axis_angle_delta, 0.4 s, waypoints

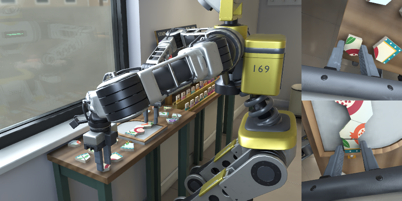R 347 -45 33, 0 0 -100, 100 0 0, 33. L 354 304 21, -1 0 -100, -5 -100 0, 29. Base. Camera -106 953 488, 39 -86 -32, -91 -40 -3

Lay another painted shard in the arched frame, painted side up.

right position: 0.0 -0.4 1.8; rotation: -0.08 0.10 0.99 0.3
left position: -0.1 -0.5 2.1; rotation: -0.09 -0.21 -0.97 2.0; gripper: 2.4
